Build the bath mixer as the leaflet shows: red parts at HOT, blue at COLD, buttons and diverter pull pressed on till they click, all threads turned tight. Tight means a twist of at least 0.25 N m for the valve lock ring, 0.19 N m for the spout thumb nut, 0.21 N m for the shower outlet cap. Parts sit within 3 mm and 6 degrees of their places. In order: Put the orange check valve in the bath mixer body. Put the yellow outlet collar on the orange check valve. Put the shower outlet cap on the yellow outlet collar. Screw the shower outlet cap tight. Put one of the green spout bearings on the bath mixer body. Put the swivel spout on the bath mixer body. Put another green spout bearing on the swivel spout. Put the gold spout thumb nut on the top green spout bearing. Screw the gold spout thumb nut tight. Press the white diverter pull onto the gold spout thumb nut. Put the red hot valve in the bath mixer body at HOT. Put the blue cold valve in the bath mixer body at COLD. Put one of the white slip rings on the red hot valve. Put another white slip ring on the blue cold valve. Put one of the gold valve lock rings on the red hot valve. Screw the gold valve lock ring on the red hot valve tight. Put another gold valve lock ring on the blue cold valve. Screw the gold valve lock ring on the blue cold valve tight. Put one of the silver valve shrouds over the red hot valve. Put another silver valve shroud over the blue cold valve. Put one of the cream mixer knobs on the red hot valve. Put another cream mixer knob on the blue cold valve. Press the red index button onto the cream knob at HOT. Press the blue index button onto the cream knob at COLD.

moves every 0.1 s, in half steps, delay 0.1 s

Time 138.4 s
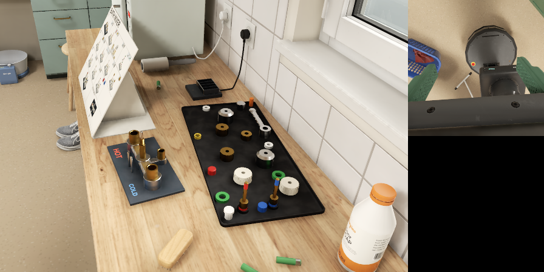C534 R334579443500600500590500457110e323521351

hold
R500494500
R500480500e500482500
R500464497e500464500
R500454497e500456500
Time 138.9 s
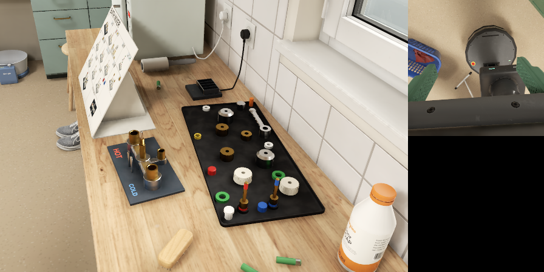C534 R334576443500600500590500457110e323520351

R502452499e500458500
R500456500e500458500
R500468500e500458500
R499484498e500474500
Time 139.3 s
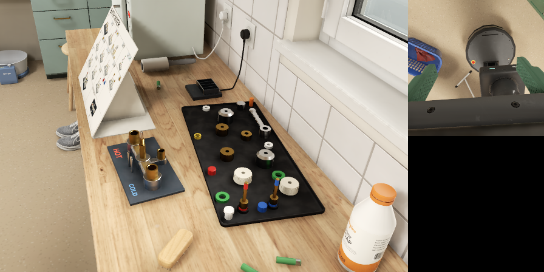C534 R334566443500600500590500457110e323510351

hold
R502500499
hold
hold
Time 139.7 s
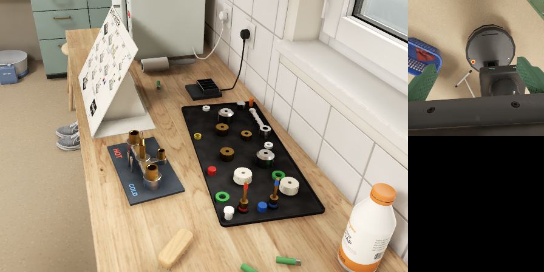C534 R334565443500600500590500457110e323507351

hold
B503502496
B510506489
B519510480
B527513471
